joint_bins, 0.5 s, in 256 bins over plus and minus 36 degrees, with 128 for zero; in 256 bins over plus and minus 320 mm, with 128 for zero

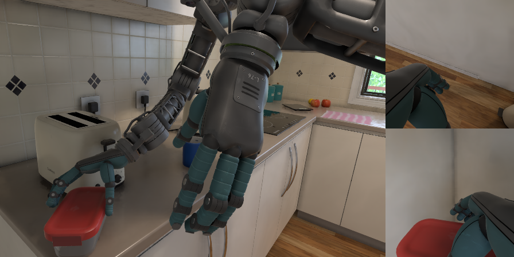R joints -15 32 -21 108 -30 -44 112, 487 -271 71, 54 31 -78, 66 -73 17, 96, tips 22 -8 124, 24 110 122, 5 109 123, -11 111 120. L joints 49 26 -62 109 33 -94 120, 516 15 255, 4 -52 -85, -68 -64 36, 96, tips 15 12 123, 21 -106 124, 4 -106 125, -13 -107 122. Torso joints 667. Base. Camera 722 181 388, -77 -57 -28, -61 79 5

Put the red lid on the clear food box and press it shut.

131 152 136 177 168 88 106 255 126 125 127 127 128 128 128 128 128 128 128 128 128 128 128 128 128 128 128 255 128 128 128 128 128 128 128 128 128 128 128 128 128 128 128 128
